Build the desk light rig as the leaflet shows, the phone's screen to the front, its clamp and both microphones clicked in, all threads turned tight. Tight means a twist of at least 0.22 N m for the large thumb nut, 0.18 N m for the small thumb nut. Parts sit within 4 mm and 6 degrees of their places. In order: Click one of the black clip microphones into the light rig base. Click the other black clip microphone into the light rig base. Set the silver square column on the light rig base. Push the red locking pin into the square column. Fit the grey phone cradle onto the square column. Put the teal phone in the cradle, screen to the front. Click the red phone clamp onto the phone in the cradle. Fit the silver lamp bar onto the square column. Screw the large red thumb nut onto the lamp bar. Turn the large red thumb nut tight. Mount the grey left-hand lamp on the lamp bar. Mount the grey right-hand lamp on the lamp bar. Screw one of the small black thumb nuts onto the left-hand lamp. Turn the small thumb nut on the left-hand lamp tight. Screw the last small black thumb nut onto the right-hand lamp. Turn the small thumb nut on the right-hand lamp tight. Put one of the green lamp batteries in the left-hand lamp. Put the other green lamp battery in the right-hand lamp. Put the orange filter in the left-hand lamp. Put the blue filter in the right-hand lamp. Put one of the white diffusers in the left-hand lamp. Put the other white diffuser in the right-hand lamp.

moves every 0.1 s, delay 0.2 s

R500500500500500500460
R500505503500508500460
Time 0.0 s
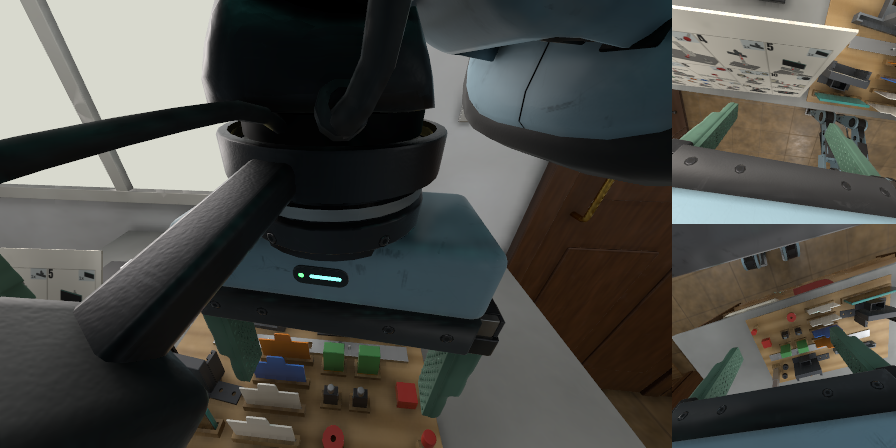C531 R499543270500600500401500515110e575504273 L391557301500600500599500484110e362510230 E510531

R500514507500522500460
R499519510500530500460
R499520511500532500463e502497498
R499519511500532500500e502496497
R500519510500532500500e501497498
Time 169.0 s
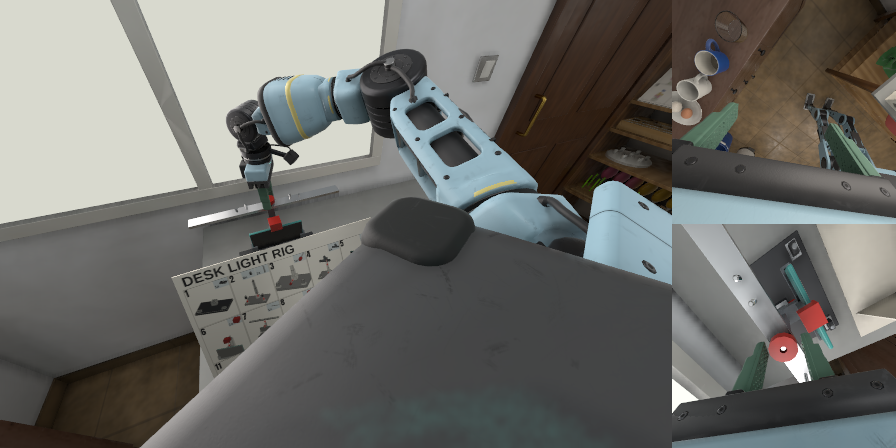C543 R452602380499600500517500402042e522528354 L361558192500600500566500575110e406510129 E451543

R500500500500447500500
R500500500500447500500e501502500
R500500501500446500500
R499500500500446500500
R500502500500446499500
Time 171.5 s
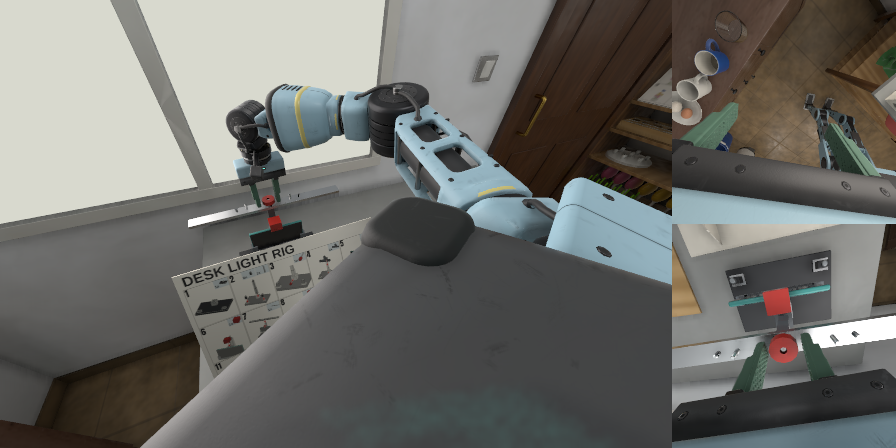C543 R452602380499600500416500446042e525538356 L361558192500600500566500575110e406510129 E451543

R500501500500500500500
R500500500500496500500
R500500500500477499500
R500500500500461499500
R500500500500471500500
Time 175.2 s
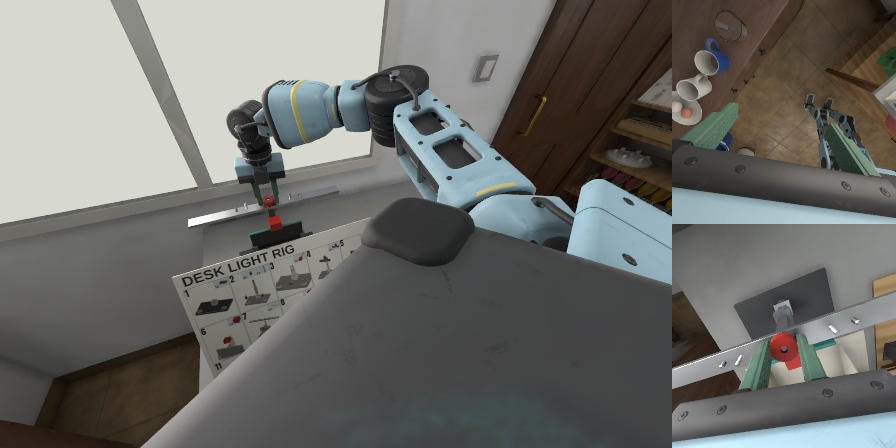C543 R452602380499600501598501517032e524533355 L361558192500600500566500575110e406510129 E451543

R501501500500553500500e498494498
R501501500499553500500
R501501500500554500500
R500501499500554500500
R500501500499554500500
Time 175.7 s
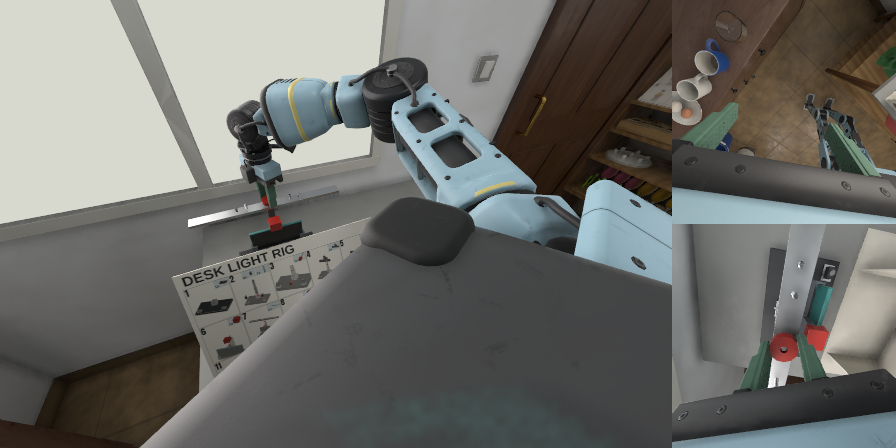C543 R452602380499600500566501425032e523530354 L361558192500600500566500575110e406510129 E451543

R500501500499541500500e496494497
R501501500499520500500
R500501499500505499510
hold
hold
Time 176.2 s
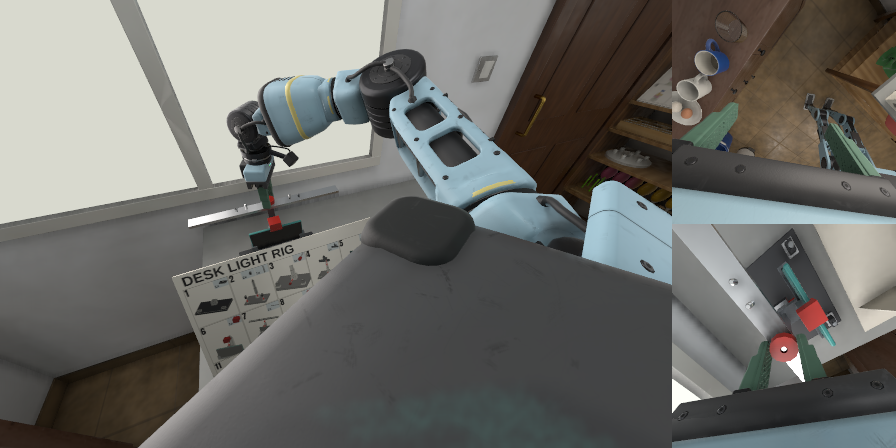C543 R451602380499600501502501400032e522528354 L361559192500600500566500575110e405510130 E451543

hold
R500499500500488500500
R500500500500467500500
R500500501500453500500
R500500501500449499500
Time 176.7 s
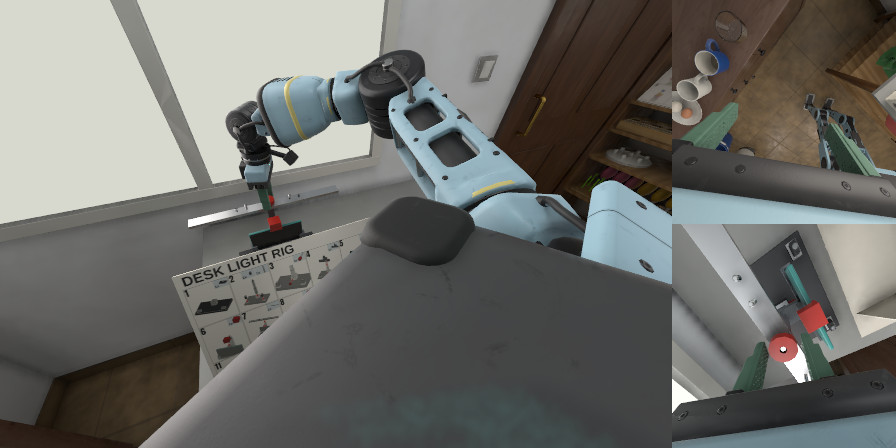C543 R451602380500600501517501401042e522528354 L361559192500600500566500575110e405510130 E451543

R500500500500449499500
R500500500500449500500
R500500500500449500500
R500501500500449499500
R500501500500449499500e499502500
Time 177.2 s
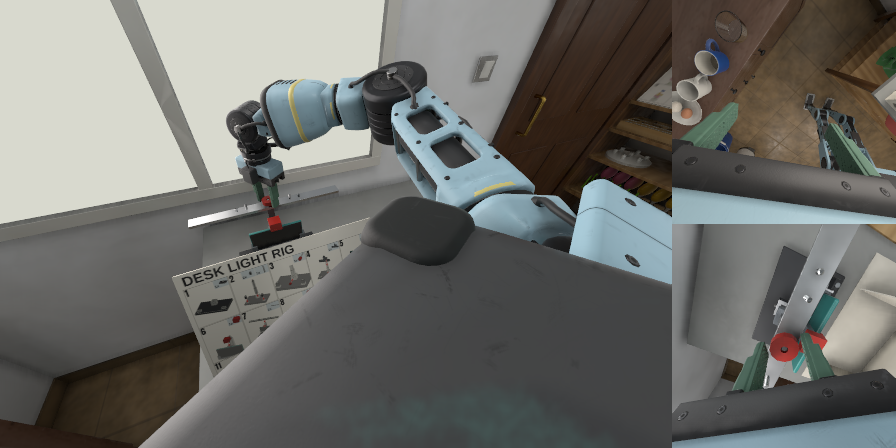C543 R451602380499600500591501458042e523531355 L361559192500600500566500575110e405510130 E451543

R499500500500449500500
R499500500500449500500
R500501500500449499500
R500500500500448500500
R500500500500449500500
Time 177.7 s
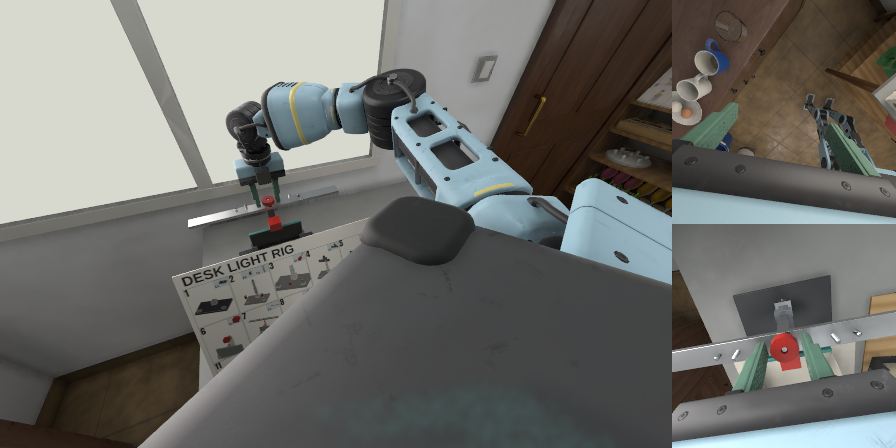C543 R451603380500600500585500552042e523534355 L360559192500600500566500575110e405510130 E451543

R500500499500449499500
R500500500500449499500e500500500
R500500500500449500500
R500500500500449500500
R500500500500449500500
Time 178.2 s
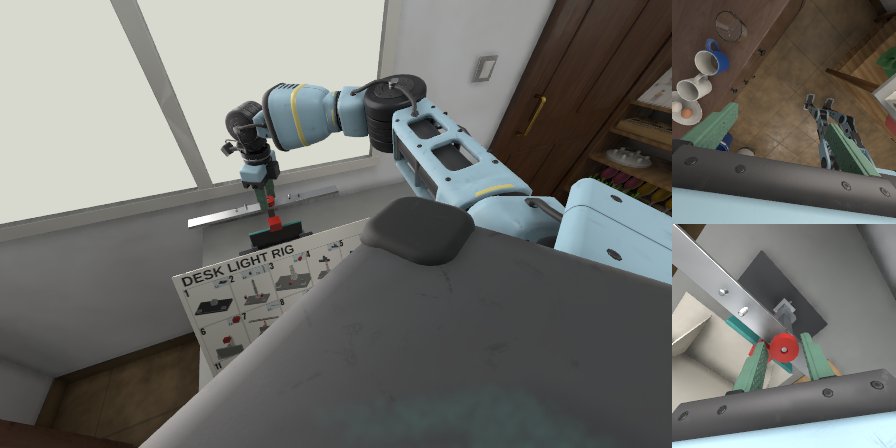C543 R451602380500600500504500600042e524535355 L361559192500600500566500575110e405510129 E451543

R500500500500449500500
R500500500500449499500
R500500500500449499500e499500500
R500500499500449500500
R500500499500449500500
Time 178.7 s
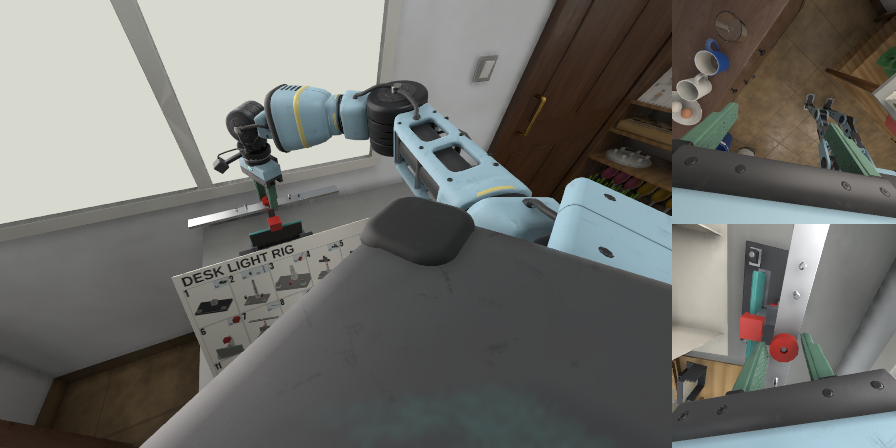C543 R451602380500600500419500559042e525538356 L361558192500600500566500575110e405510129 E451543

R500501500500460499500
R500500501500481499500
hold
R500500500
hold
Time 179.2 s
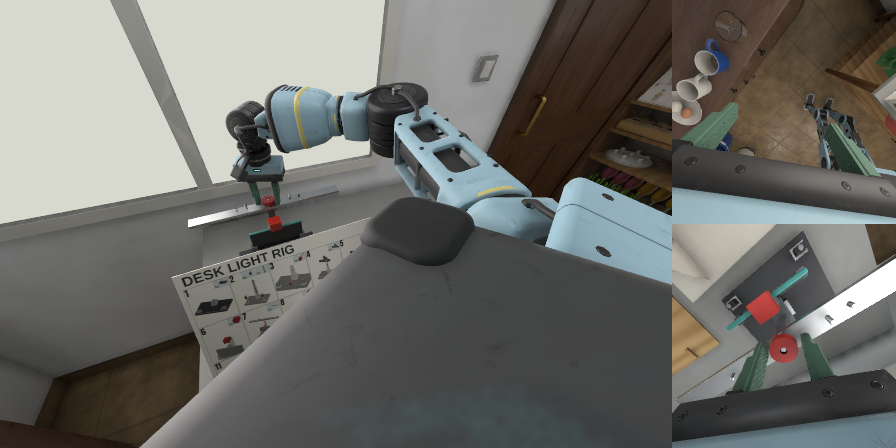C543 R452602380500600500400500497042e525538356 L361558192500600500566500575110e406510129 E451543

hold
hold
R500499501
hold
hold
R500500500500500500482
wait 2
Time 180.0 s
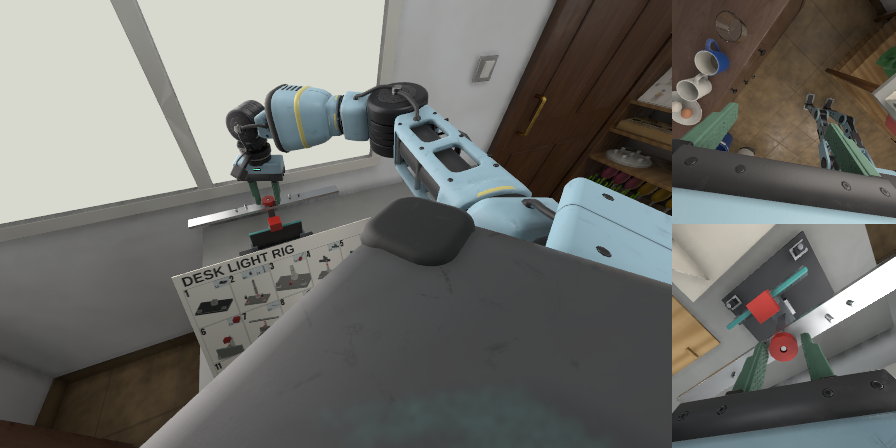C543 R452602380500600500400500497042e525538356 L361558192500600500566500575110e406510129 E451543

hold
R500500500500504500500
R500500500500523500500
R500500500500543501500
R500500500500552501500e499495499
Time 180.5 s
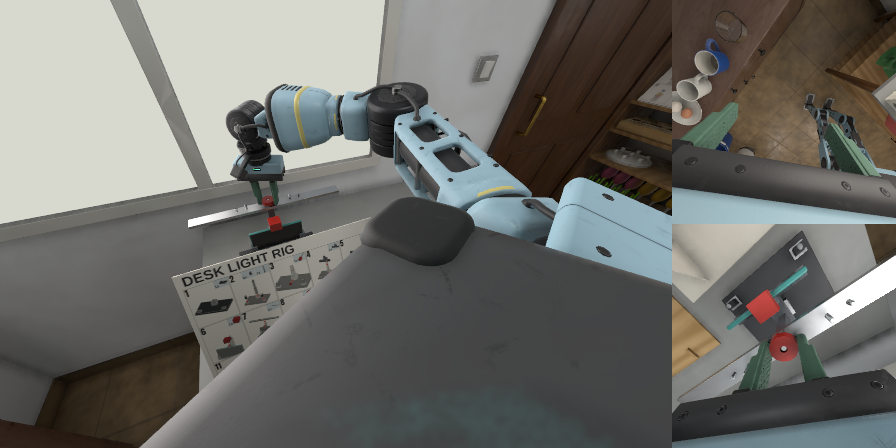C543 R452602380500600500400500500032e525538356 L361558192500600500566500575110e405510129 E451543

R500500500500553500500
R500500500500553500500
R500501500500554500500
R501501500500554500500
R501500500500554500500e499495499
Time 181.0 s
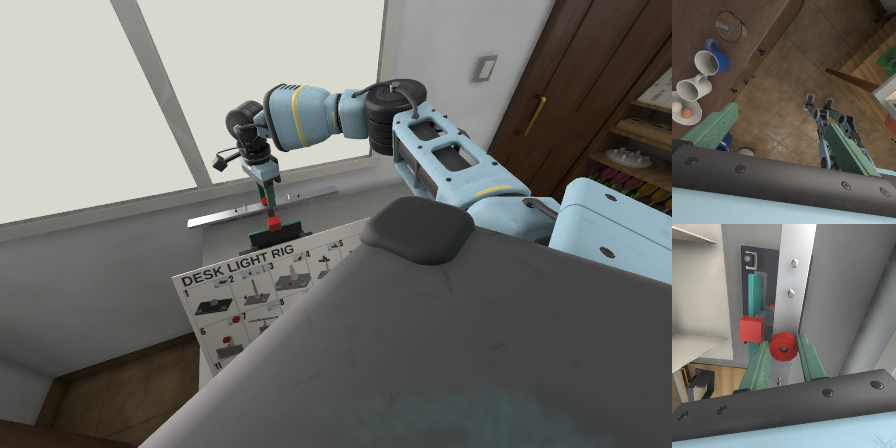C543 R451602380500600500440500580032e524537356 L360559192500600500566500575110e405510130 E451543

R501501501500554500500
R500501500500554500500
R500500500500553500500
R500500500500553500500e498494499
R501501500500554500500
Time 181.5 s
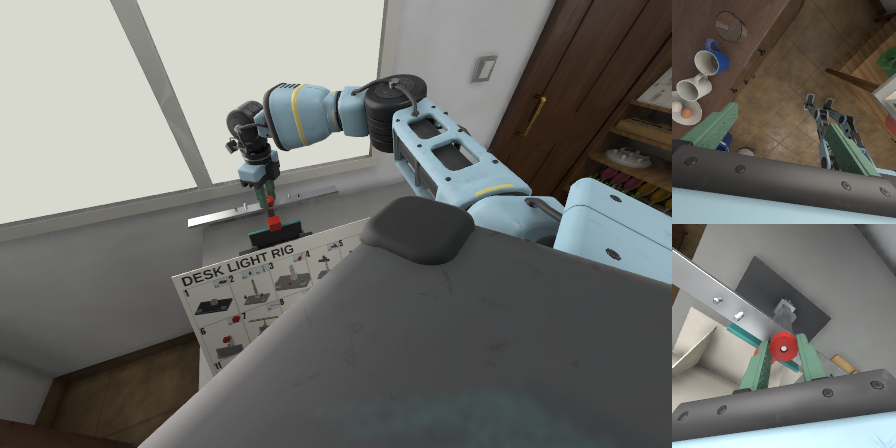C543 R451602381499600500538500593032e524536356 L360559192500600500566500575110e405510130 E451543

R501501500500554500500
R501501500500554499500
R501501500500551499500
R500501500500533500500
hold
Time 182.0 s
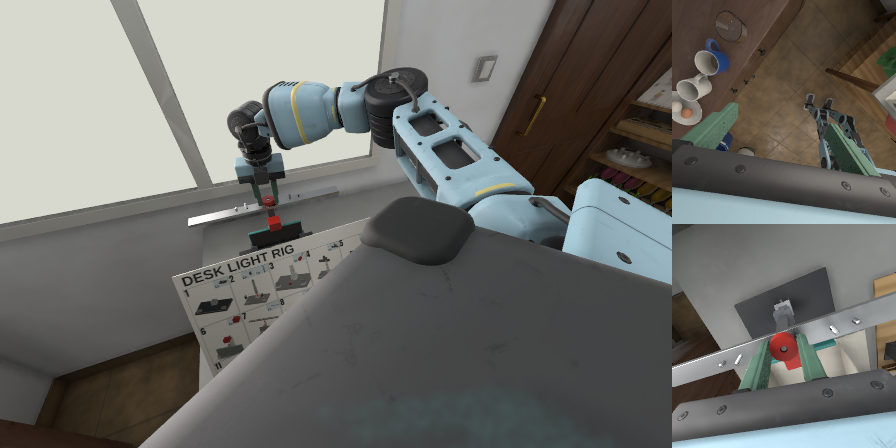C543 R451602381499600500599501517033e524533355 L360559192500600500566500575110e405510130 E451543

R501500501
hold
R501500501500501500512
hold
hold
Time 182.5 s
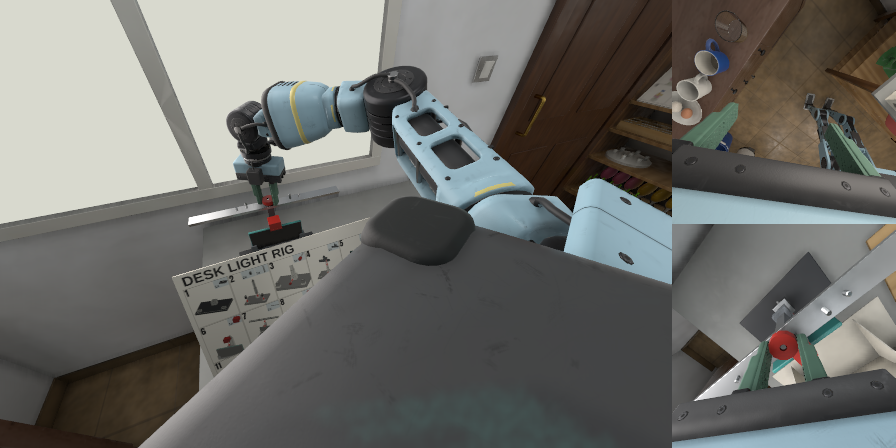C543 R451602380499600500599501489033e524533355 L361559192500600500566500575110e405510130 E451543

hold
hold
hold
hold
R504486500500498500500
R511475502500495500500
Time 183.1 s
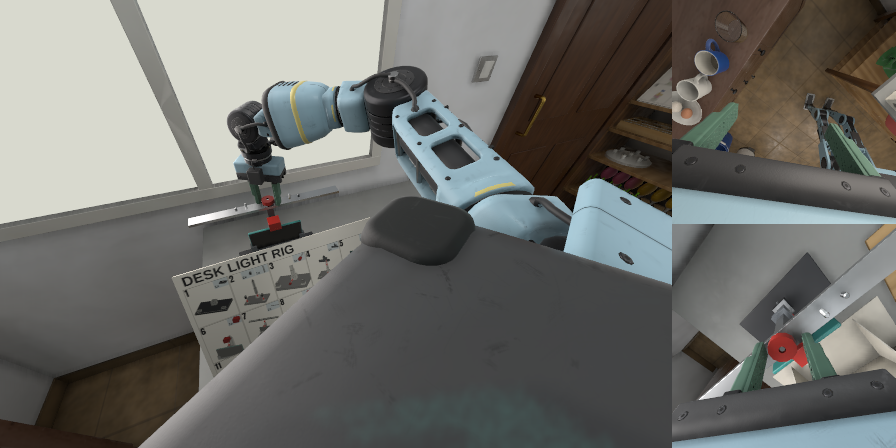C543 R452602381499600500599501488045e524533355 L361559192500600500566500575110e405510130 E451543

R525481505500490500500e524488502
R538495507499484499500
R543500509499482499500
R543502509500482500500
R542503508500482500500
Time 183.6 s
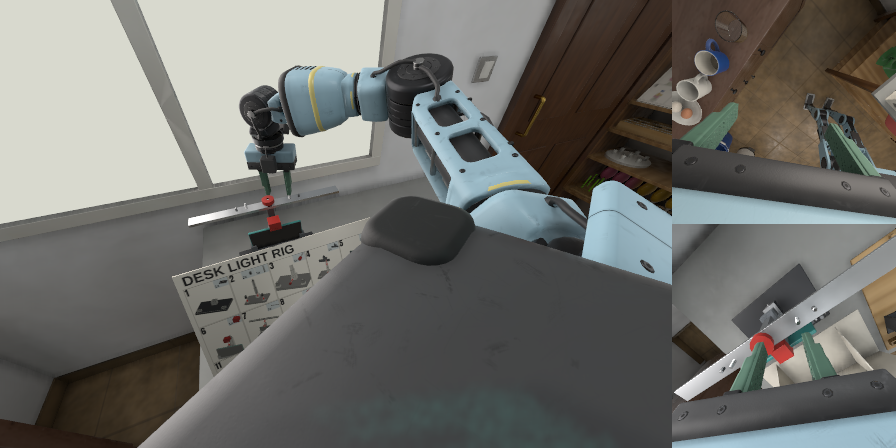C543 R462595383500600500600500504045e534529356 L360559192500600500566500575110e405510130 E451543

R542504508500482499491
R543507508500482499500
R542508508499483500500
R542509509499483500500
R542510509500482500500
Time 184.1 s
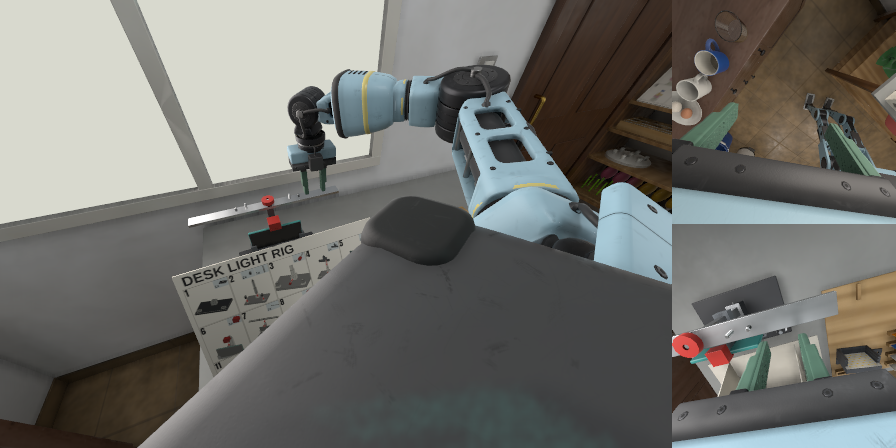C543 R486597388500600501593500538036e556533356 L360559192500600500566500575110e405510130 E451543

R543512508500482500500
R543513508500482499500
R543514508500482499500
R542514508500482500500
R542514509500482500500
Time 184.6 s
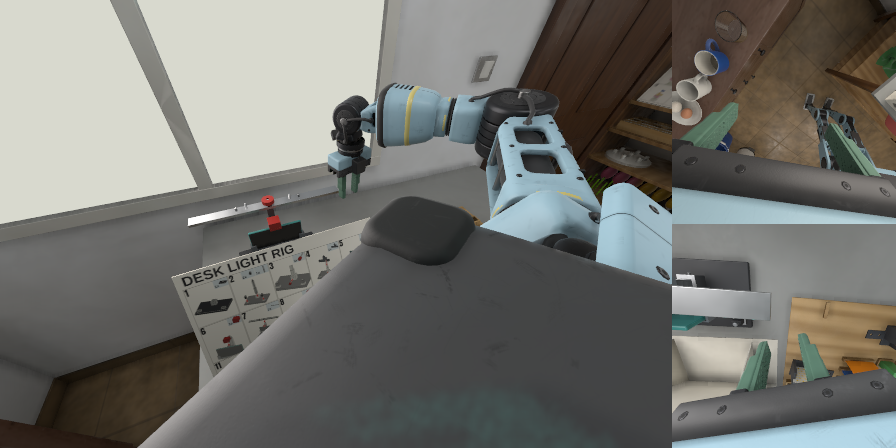C543 R509603393500600500575500567036e575540352 L360559192500600500566500575110e405510130 E451543

R542514509500482500500
R543514508500482499500
R543513508500482499500
R543513509500482500500
R542514509500482500500
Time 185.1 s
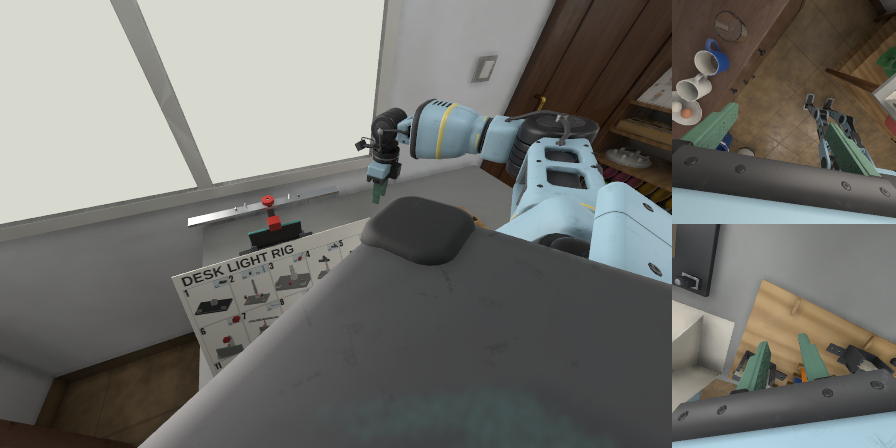C543 R533611398500600500547500588036e589547345 L360559192500600500566500575110e405510130 E451543

R542514509500482500500
R542513509500482500500e512509489
R543513508500481499500e510509490
R543514508500481499500e508509490
R543513509500482500500
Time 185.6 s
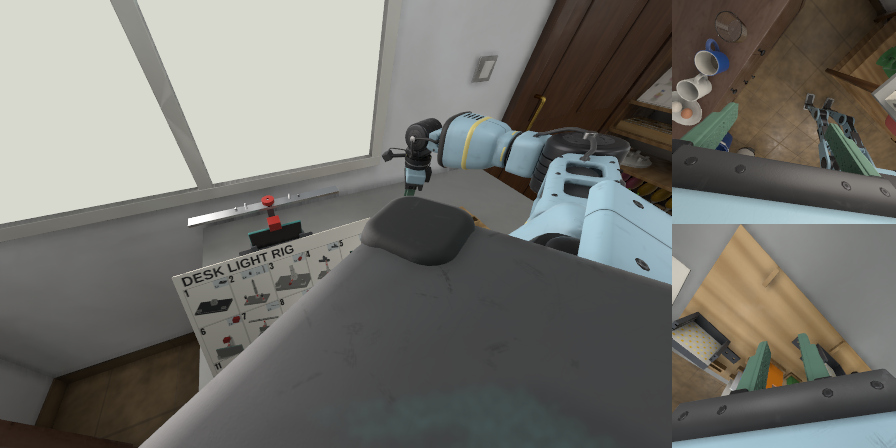C543 R557618403500600500515500599036e598551338 L361558192500600500566500575110e406510129 E451543

R543514509500482500500
R543514508500482500500
R540512508500483500500
R533510507501486499500e498496504
R525507505501489499500e498494504
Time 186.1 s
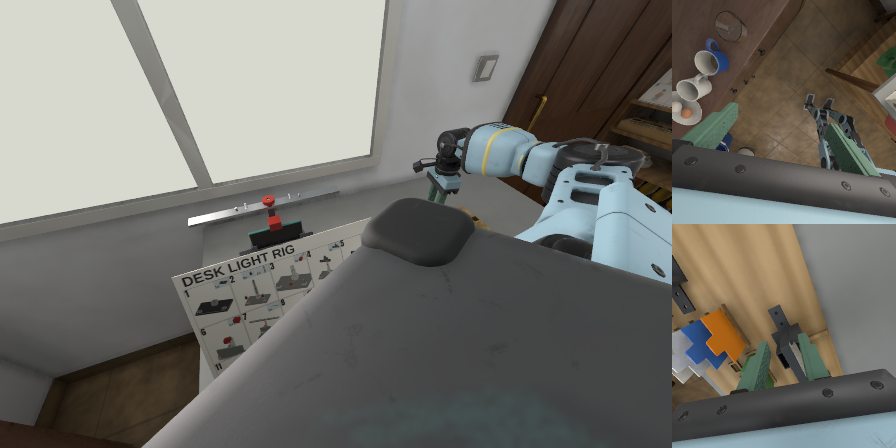C543 R581626407500600500480500598036e601553335 L361558192500600500566500575110e406510129 E451543

R517505503500493500500
R510504502500496500500
R504501502500498500500
hold
R500500500
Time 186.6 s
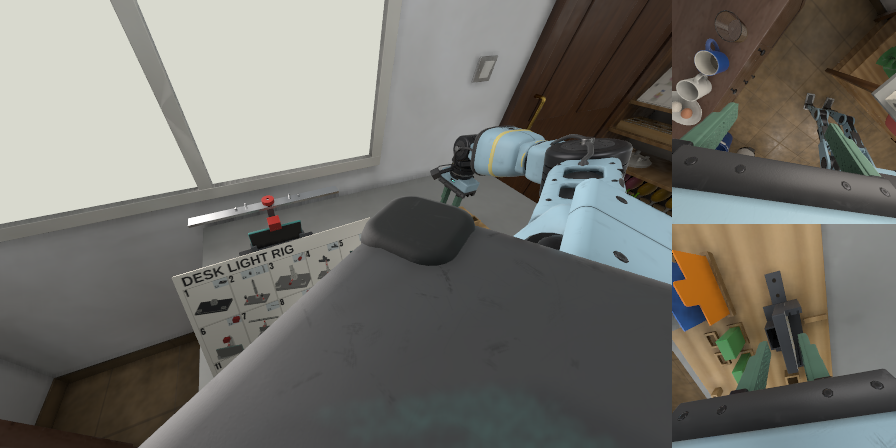C543 R593630411500600500462500593036e599552337 L361559192500600500566500575110e405510130 E451543

hold
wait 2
R499513499
R499526498500500501500
R499528499
R500523500
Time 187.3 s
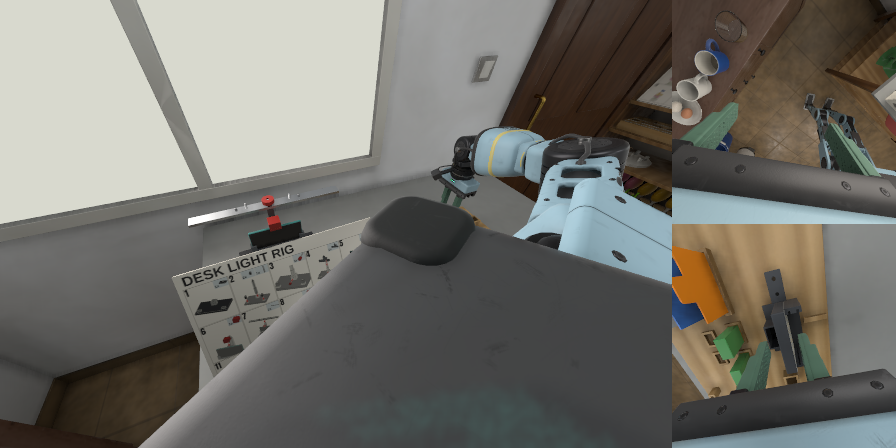C543 R593632411500600500462500592036e598552338 L361559192500600500566500575110e405510130 E451543

R501516500
R501510500
R500505500
hold
hold
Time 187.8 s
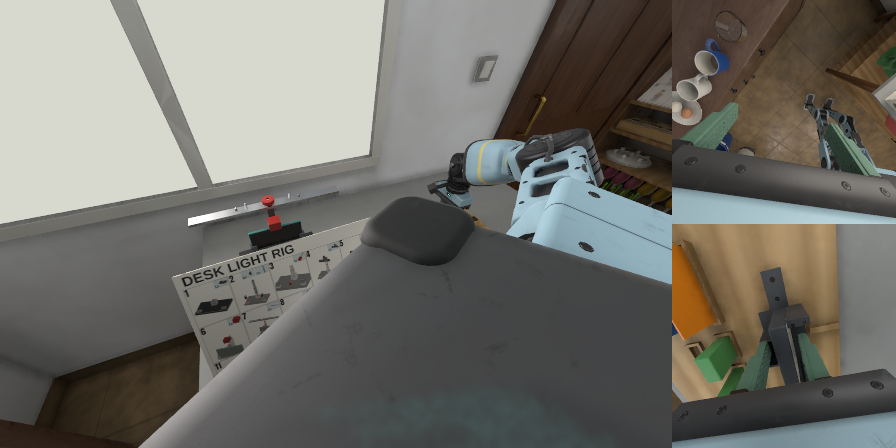C543 R593644410499600500462500592036e592552342 L361559192500600500566500575110e405510130 E451543

R500499500500500500464
hold
R500500500
hold
hold
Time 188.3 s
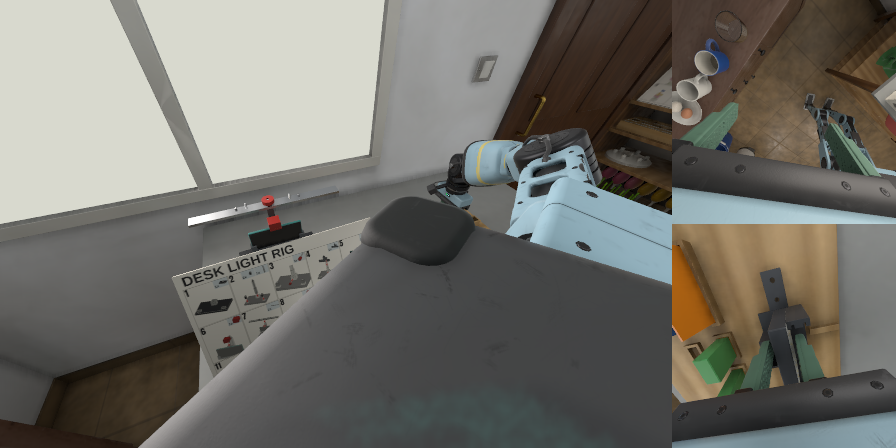C543 R593644410499600500462500592022e592552342 L361559192500600500566500575110e405510130 E451543

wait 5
R500501499
R500502499
hold
hold
R496485499500501501500
R491468498500504501500
R478464495500512500500
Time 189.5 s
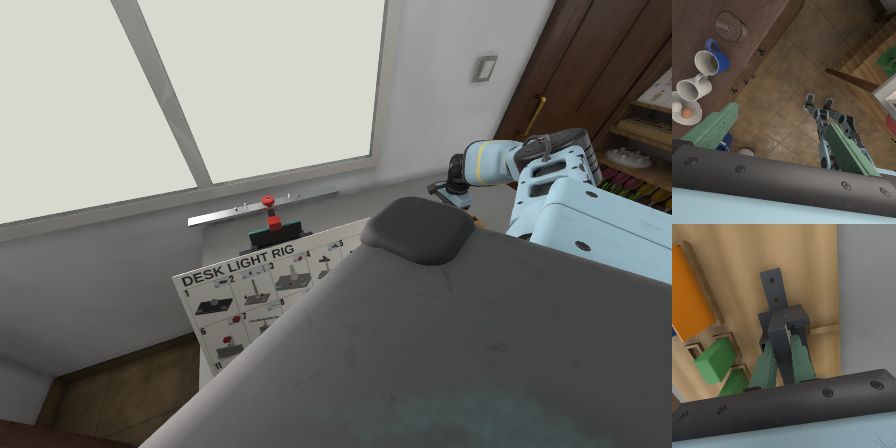C543 R593643410499600500462500592018e592552342 L361559192500600500566500575110e405510130 E451543

R464469492500519499500
R456471492500522499500
R455472492500522500500
R456473492500522501500
R456474491500523501500
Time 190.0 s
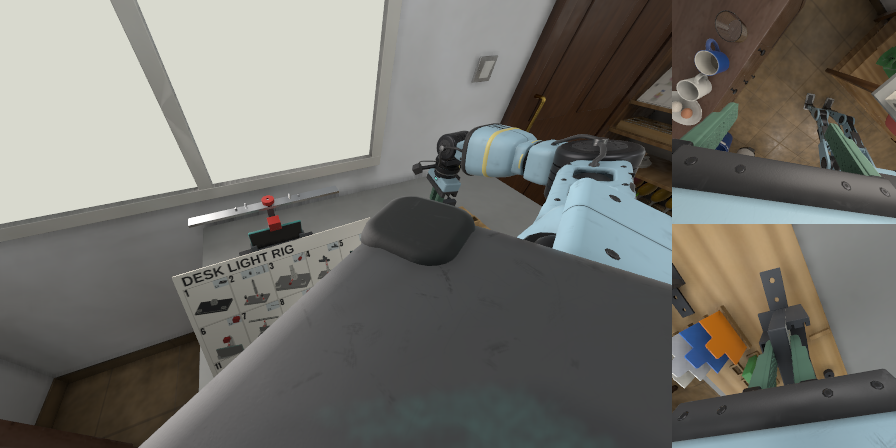C543 R576625406500600500490500600018e601552335 L361559192500600500566500575110e405510129 E451543

R456473491500523500500
R456473491500522500500
R455473491500522500500
R456473491500523500500
R456473491500523500500
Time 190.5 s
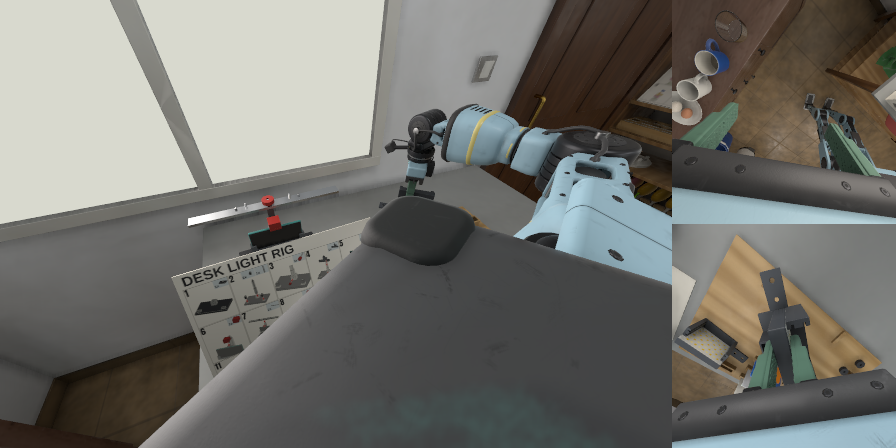C543 R552610401499600501533499595018e599550338 L361559192500600500566500575110e405510130 E451543

R456473491500522500500
R457473491500522500500
R457473491500523500500
R456473491500523501500
R456474491500523500500
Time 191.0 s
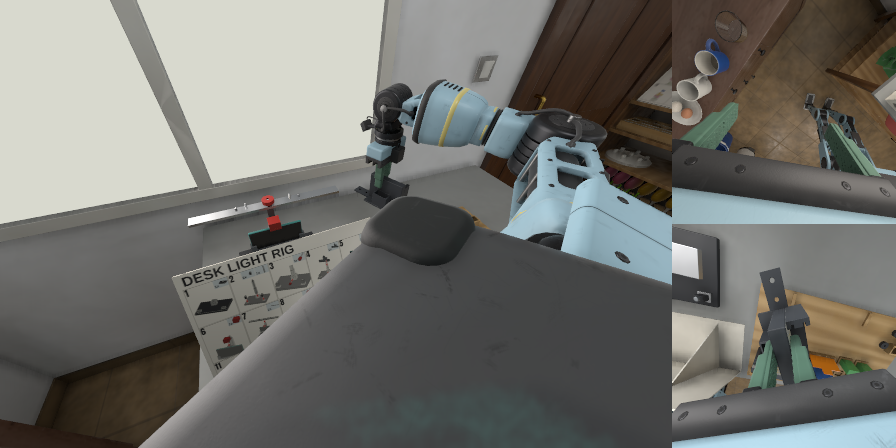C543 R528595396500600501569499572018e589546345 L361559192500600500566500575110e405510129 E451543

R455478491500523500500e469483514
R452484490500524500500e466481513
R451488490500526501500e464484512
R451493490500526500500
R450493490500526500500
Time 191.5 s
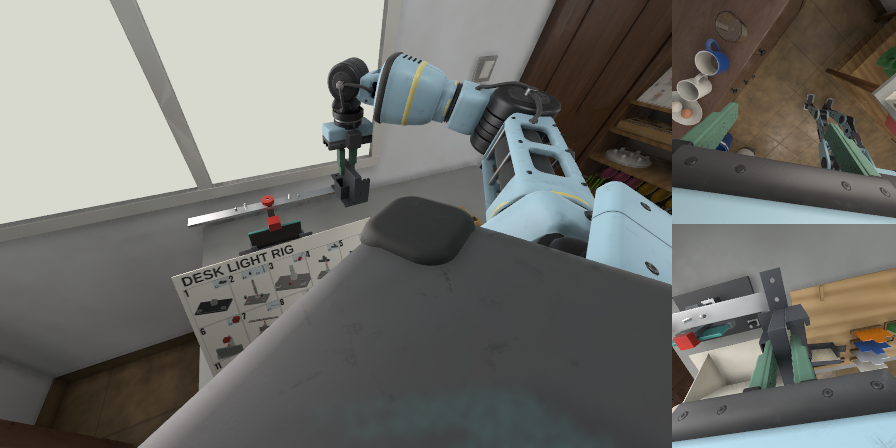C543 R502584390501600501594499534018e572538353 L360559192500600500566500575110e405510130 E451543

R450494489500526501500
R449496489500526501500
R449497490500526500500
R449498490500526500500
R450499489500526501500
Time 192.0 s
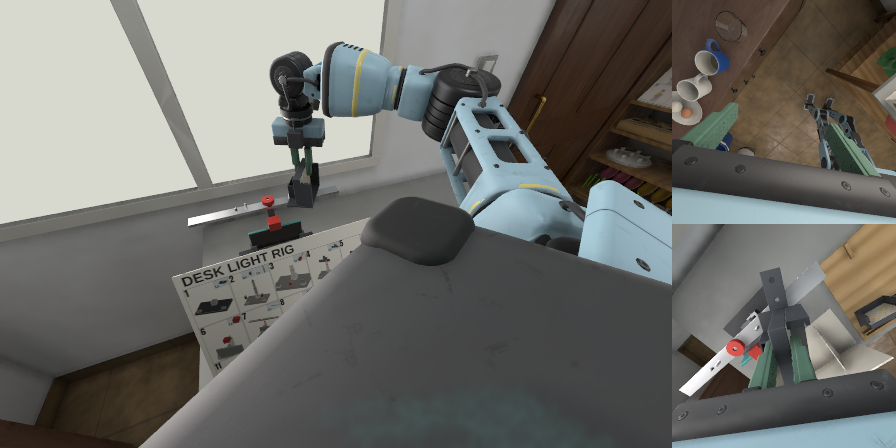C543 R474581384501600500599499485018e549533357 L361558192500600500566500575110e405510129 E451543

R450499489500526501500e453493493
R449499490500526501500
R449499490501526500500
R450500489501526500500
R451500490501526501500
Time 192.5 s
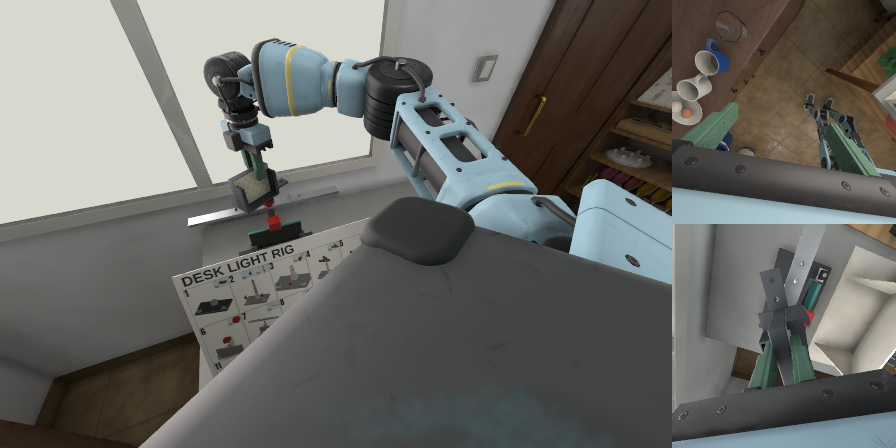C543 R446581378500600499579500439018e522529354 L361558192500600500566500575110e405510129 E451543

R453500491500524501500
R462500492500519501500
R473500494501514501500
R486502498501508500500
R494504500500503500500
